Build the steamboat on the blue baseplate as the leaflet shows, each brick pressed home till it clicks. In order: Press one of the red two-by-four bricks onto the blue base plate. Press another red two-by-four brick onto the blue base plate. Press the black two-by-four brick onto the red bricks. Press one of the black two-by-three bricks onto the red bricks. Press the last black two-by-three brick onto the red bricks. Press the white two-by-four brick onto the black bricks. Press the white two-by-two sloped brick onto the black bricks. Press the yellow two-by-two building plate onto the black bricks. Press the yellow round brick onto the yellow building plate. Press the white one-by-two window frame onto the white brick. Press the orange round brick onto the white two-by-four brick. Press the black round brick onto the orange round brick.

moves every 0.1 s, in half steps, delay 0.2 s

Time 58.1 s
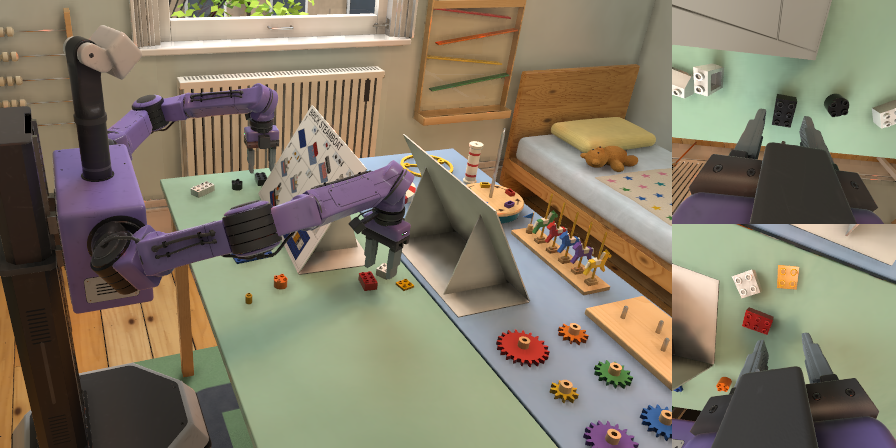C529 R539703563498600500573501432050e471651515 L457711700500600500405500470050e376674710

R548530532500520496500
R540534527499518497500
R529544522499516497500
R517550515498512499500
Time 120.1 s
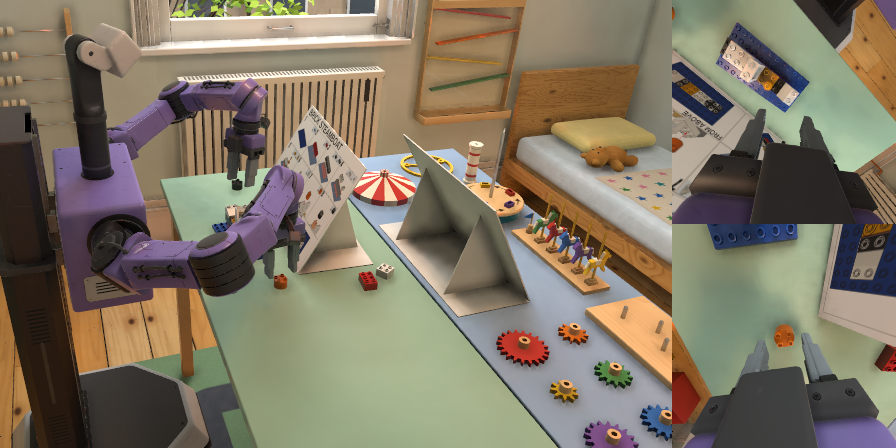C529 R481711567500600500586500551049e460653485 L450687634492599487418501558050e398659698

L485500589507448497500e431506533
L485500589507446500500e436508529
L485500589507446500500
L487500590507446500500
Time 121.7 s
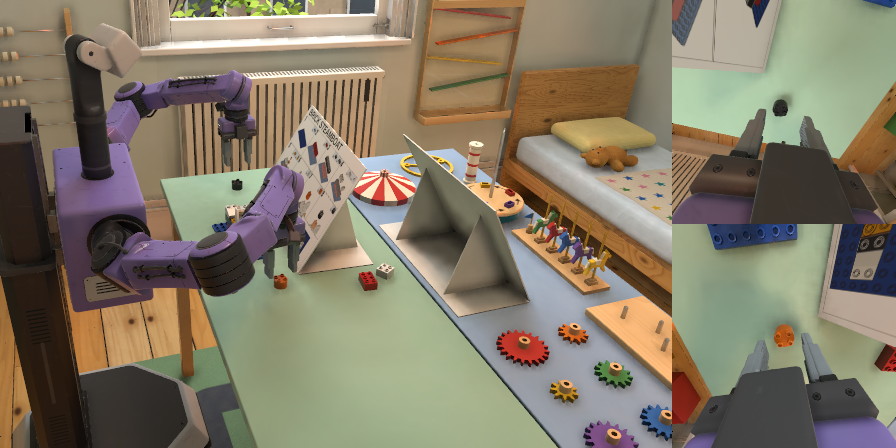C529 R481711567500600500586500551049e460653485 L441699684501600498412500452050e364667711

L499544506
hold
hold
L500502500
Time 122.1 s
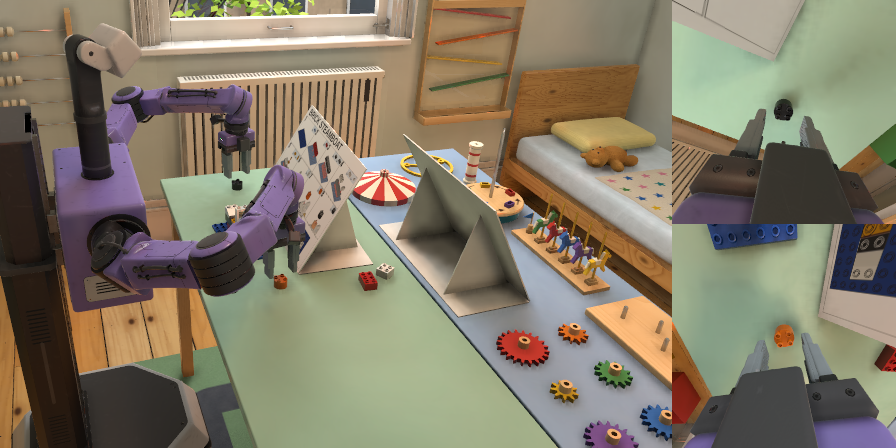C529 R481711567500600500586500551049e460653485 L441710687500600500423500436050e362670711

hold
hold
R500516500
R500534500500502500500
R500546500
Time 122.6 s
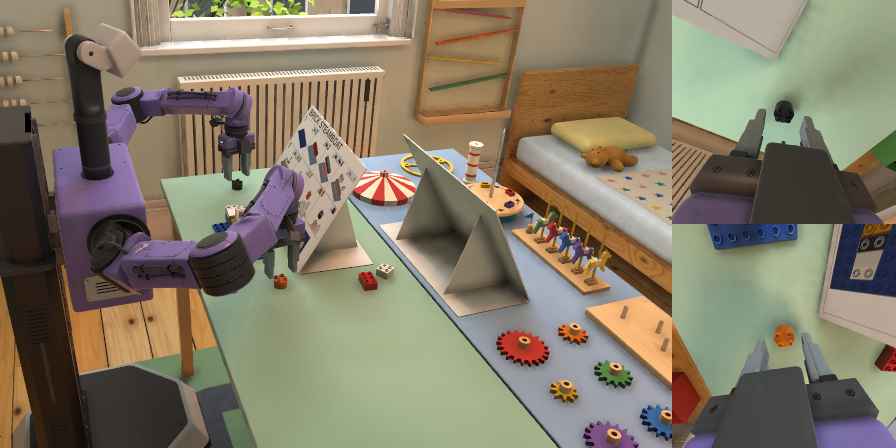C529 R481711567500600500586500551049e460653485 L441711687500600500424500435050e361670711

R500548500e510524499
R500534500
R500520500 L500500500
hold
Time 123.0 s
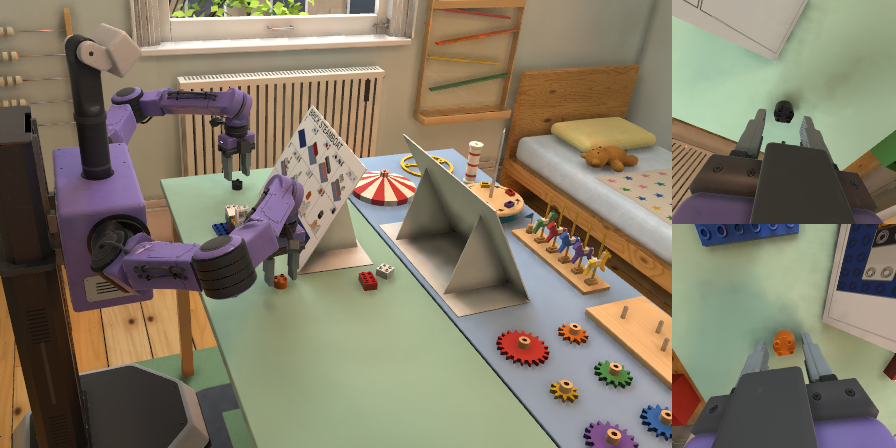C529 R481717567500600500586500550049e461654486 L441711687500600500424500435050e361670711

hold
hold
R500500500500500500460
R500500500500500500460
R500500500500500500460
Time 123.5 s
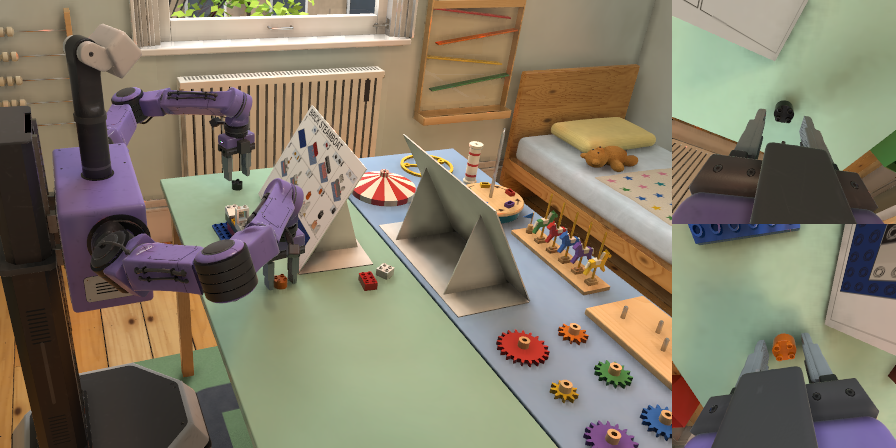C529 R481719567500600500587500550049e462656485 L441711687500600500424500435050e361670711

R500500500500500500490
R500500500500500500490
R500500500500500500490
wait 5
R500482500
R499460502
R495426509500502500500
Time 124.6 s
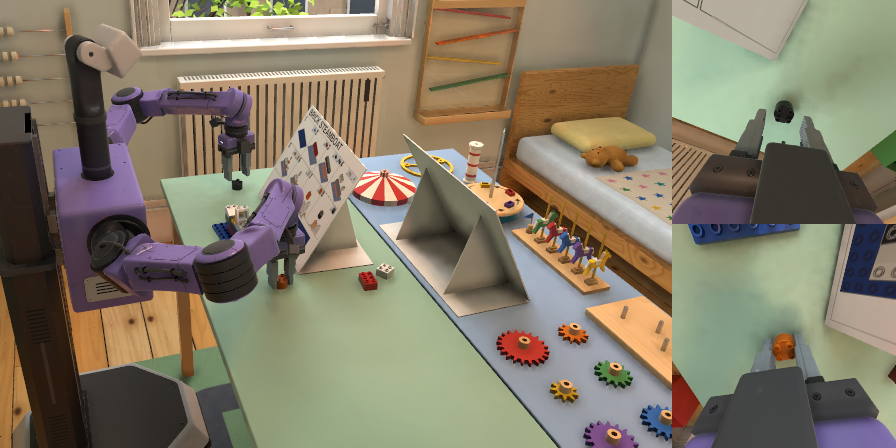C529 R481719567500600500587500550030e462656485 L441711687500600500424500435050e361670711

R488398516
R477382533500504500500
R468378548500504500500e489432545
R454392571500506500500
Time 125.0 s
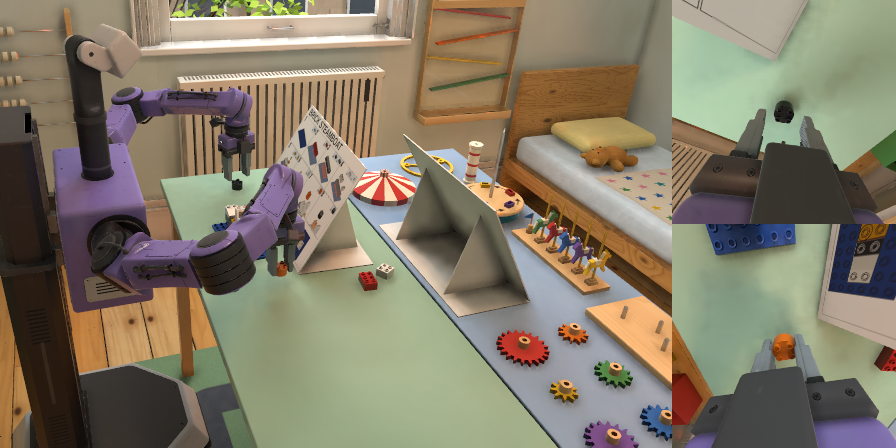C529 R480708568500600500587500549030e461652486 L441711687500600500424500435050e361670711

R444410588
R434440603500506500500
R428466613e501442602
R427486615502504501500e504454604
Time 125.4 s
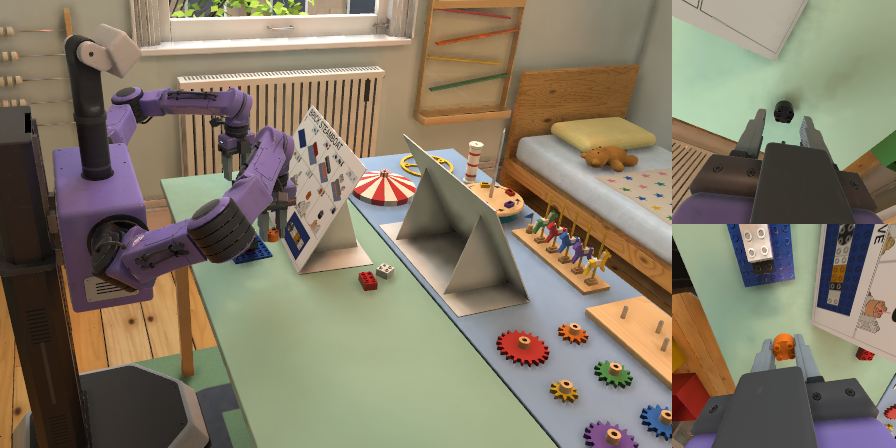C529 R473692578501600500588500547030e459641494 L441711687500600500424500435050e361670711

R431498608502504501500e504466601
R442510591
R454520571502504501500
R470528545
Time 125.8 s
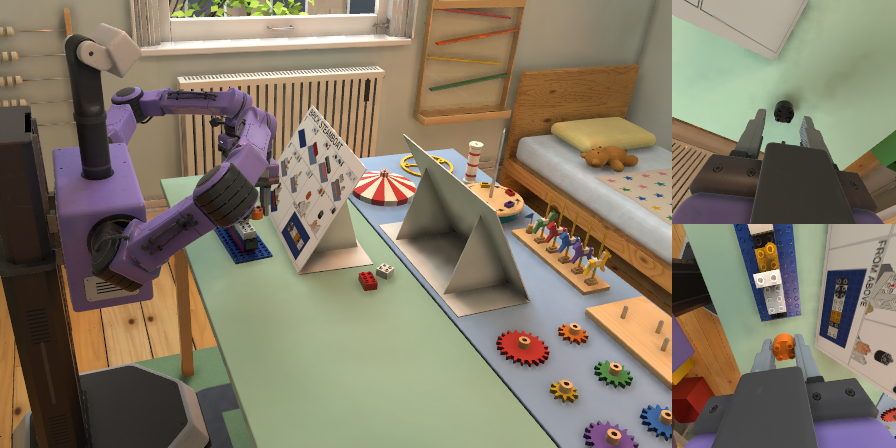C529 R463689595501600499589500545030e459633510 L441711687500600500424500435050e361670711

R484532523
R494530510
R499526502
R500518500
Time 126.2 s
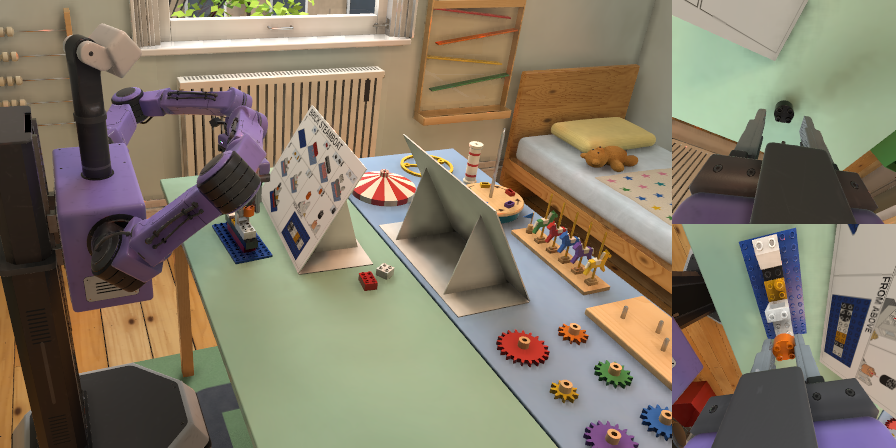C529 R458693602500600499590500544030e459631519 L441711687500600500424500435050e361670711

hold
hold
hold
hold
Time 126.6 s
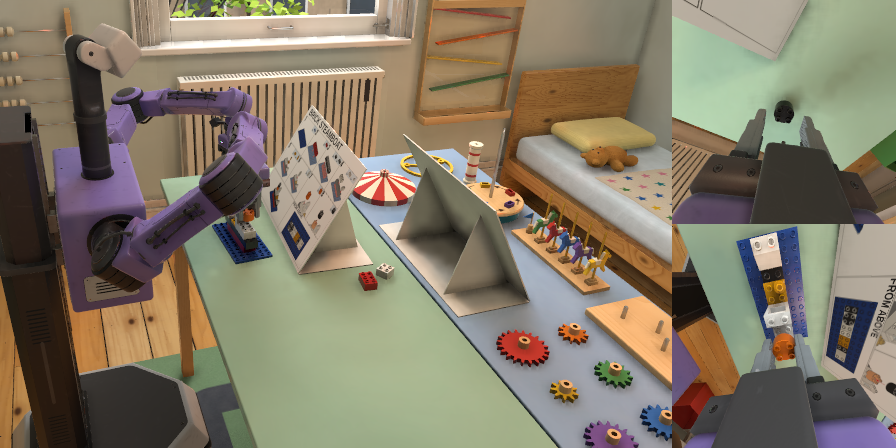C529 R458696602500600500590500544030e460632519 L441711687500600500424500435050e361670711

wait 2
R500512500
R498522499
R498530499
R500530500
R500524500
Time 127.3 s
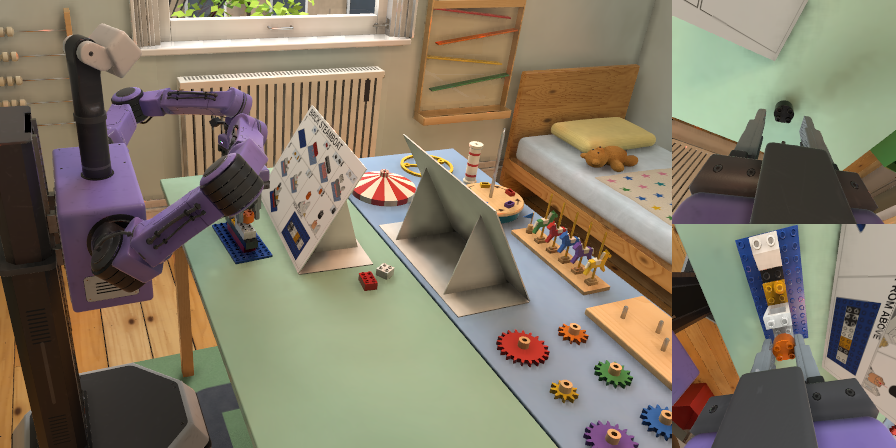C529 R458697602500600500590500544030e460632519 L441711687500600500424500435050e361670711

R501520498
R500518500e510512499
R500518500
R500520500
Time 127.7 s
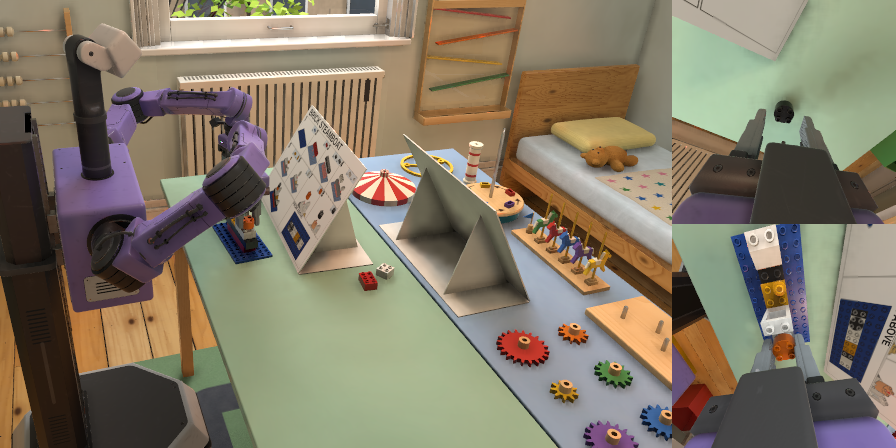C529 R458701602500600500590500544030e461633520 L441711687500600500424500435050e361670711

R500522500
hold
hold
R500508500
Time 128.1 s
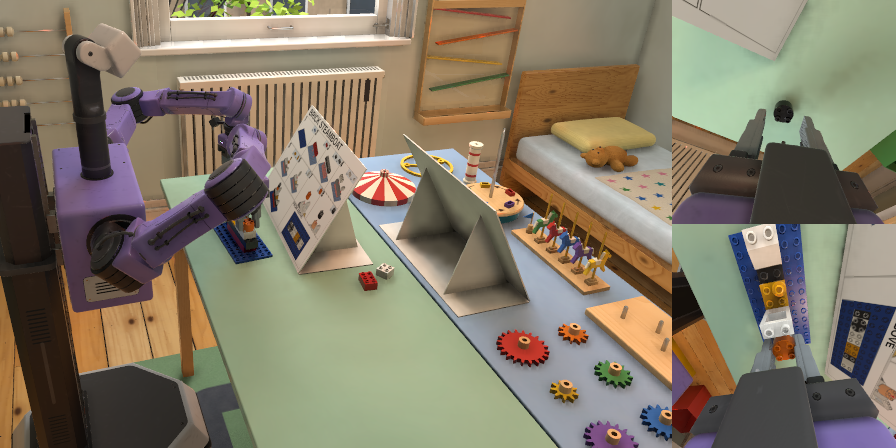C529 R458703602500600500590500544030e462635520 L440711687500600500424500435050e361670711

R500500500
hold
hold
hold
hold
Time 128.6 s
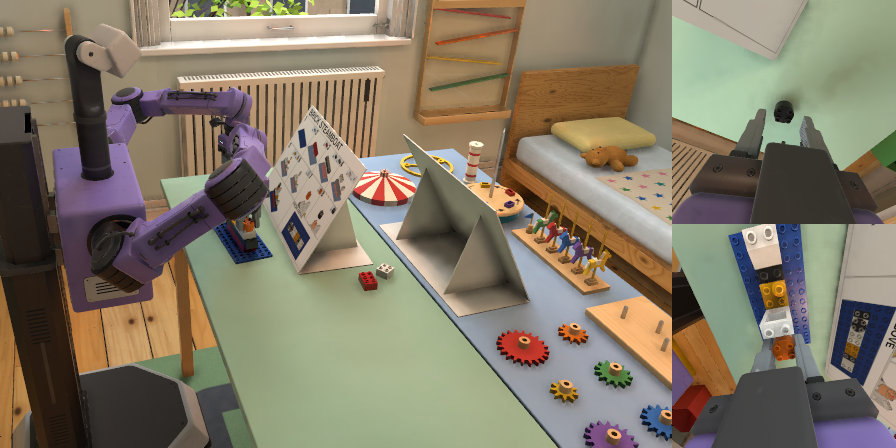C529 R458703602500600500590500544030e462635520 L441711687500600500424500435050e361670711

R500500500500500500514
hold
hold
hold
hold
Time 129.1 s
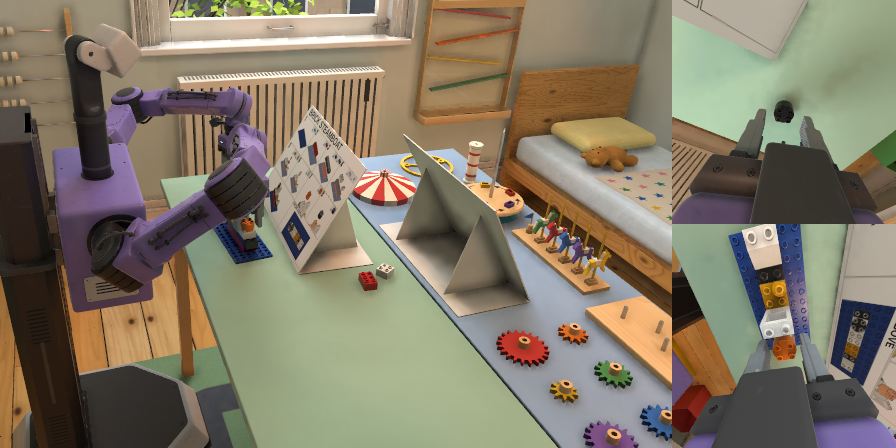C529 R458703602500600500590500544044e462634520 L441711687500600500424500435050e361670711

R498498499
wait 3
R500482500
R502462497
R506432487
R512414470e478482463
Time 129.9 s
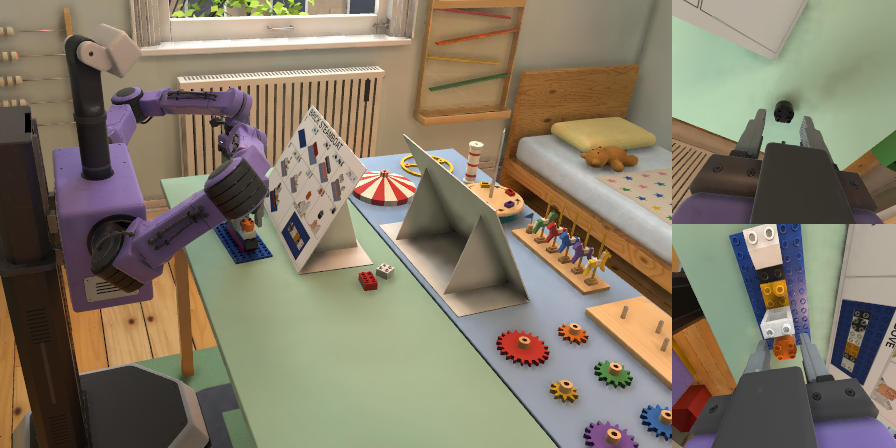C529 R458702602500600500590500544044e462634519 L441711687500600500424500435050e361670711

R524418437
R535438409
R545464385
R548484372e483538382
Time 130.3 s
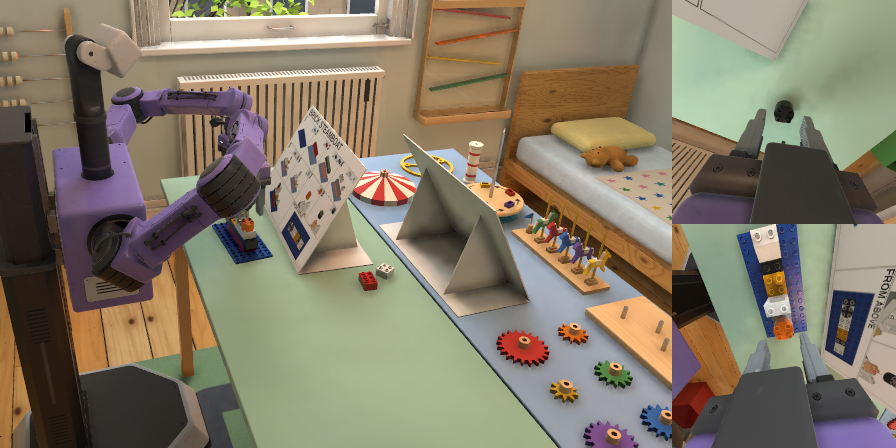C529 R459691599501600500590499544044e459632515 L440711688500600500424500435050e361670711

R551494367e482548381
R551500367e480558384
R552500365e474562390
R550502364e469566397
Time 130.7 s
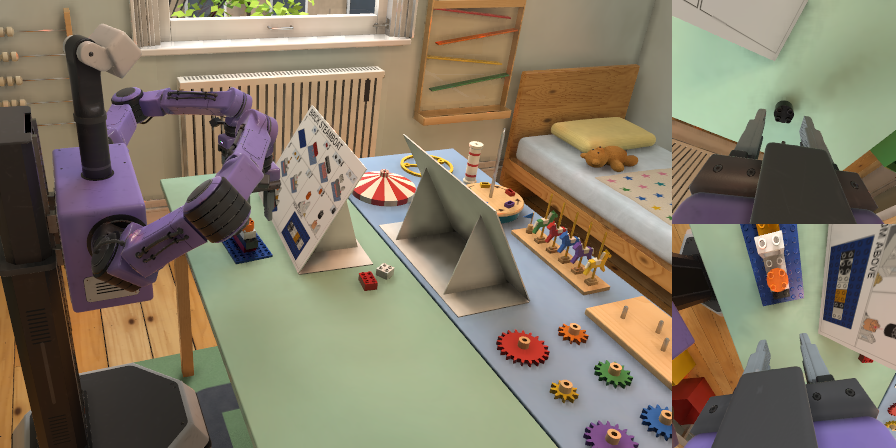C529 R466687581500600501590499544044e456636498 L441711687500600500424500435050e361670711

R549504366e467570405
R547508374
R538516396
R528522423
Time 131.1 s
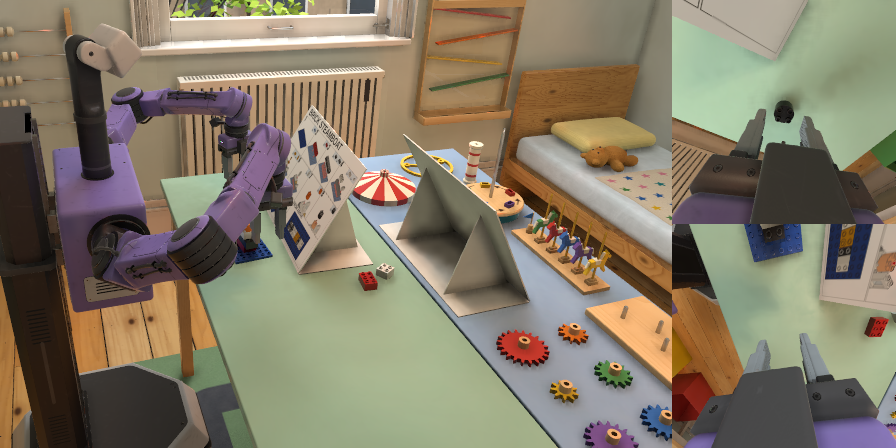C529 R474687561500600501590499544044e452646481 L441711687500600500424500435050e361670711

R517520454497500501500
hold
hold
hold
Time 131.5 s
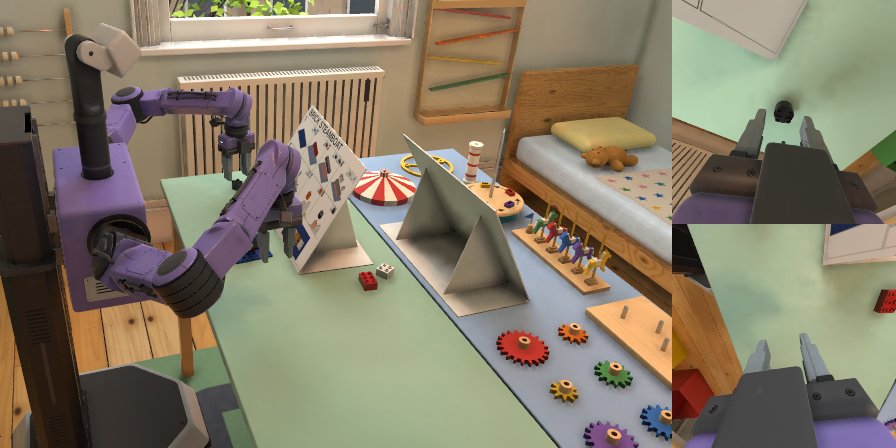C529 R479689548500600501590499544044e448654472 L441711687500600500424500435050e361670711

R501502498
hold
L500502500
L500518500
L501534498
L499546497
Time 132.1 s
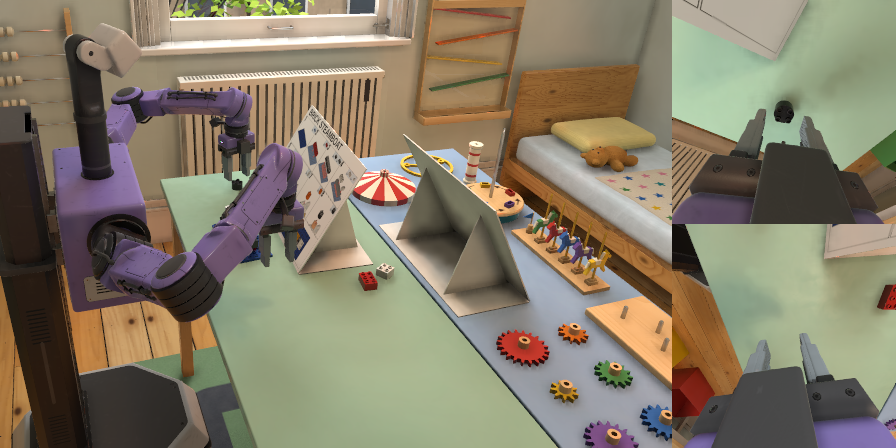C529 R480690547500600500590500544044e448655471 L441711687500600500424500435050e361670711

L500546500
L500534500
hold
hold
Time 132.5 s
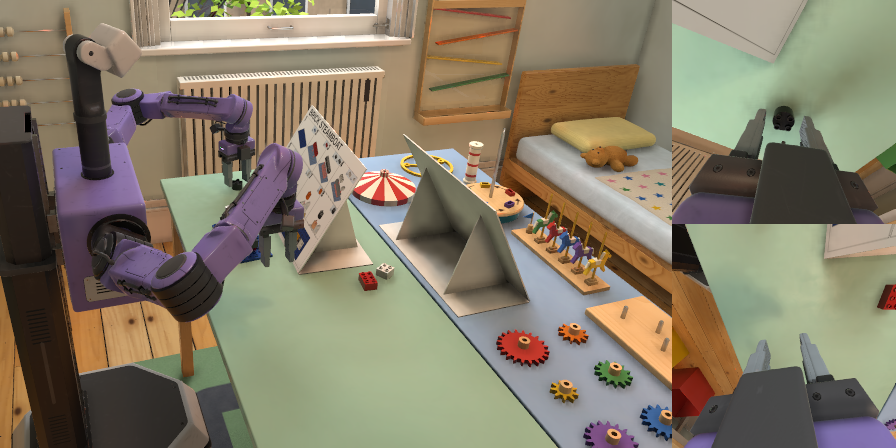C529 R480690547500600500590500544044e448655471 L441716687500600500424500435050e361672712

hold
hold
L500500500500498500460
L500500500500498500460
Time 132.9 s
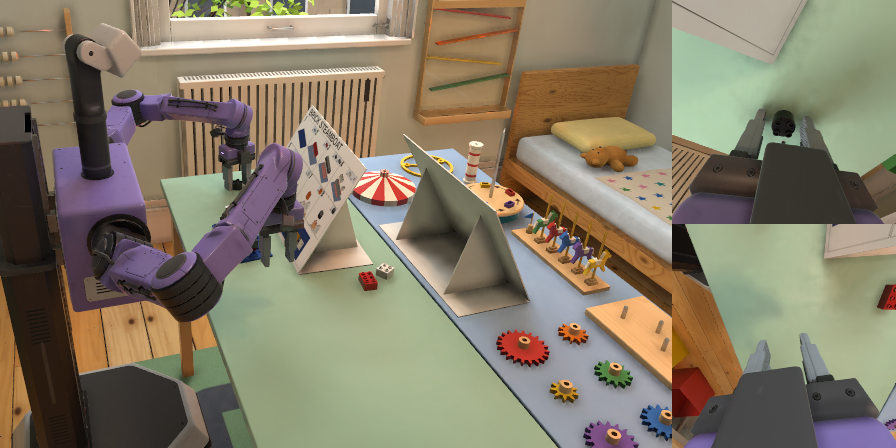C529 R480690547500600500590500544044e448655471 L441719687500600500424500435050e361672712

L500500500500500500467
hold
hold
hold
L498480499
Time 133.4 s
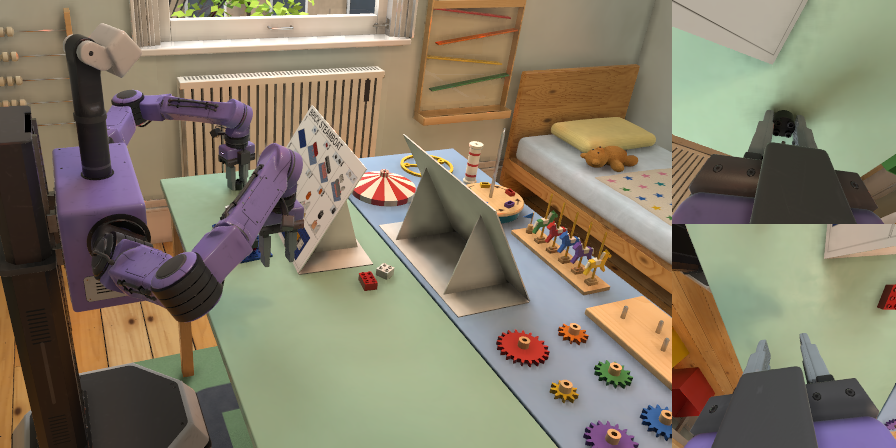C529 R480690547500600500590500544044e448655471 L441719687500600500424500435030e361672712

L499454497
L502418485500504500500
L507390466500506500500e530462493
L512378442500510500500
L517378419502510501500
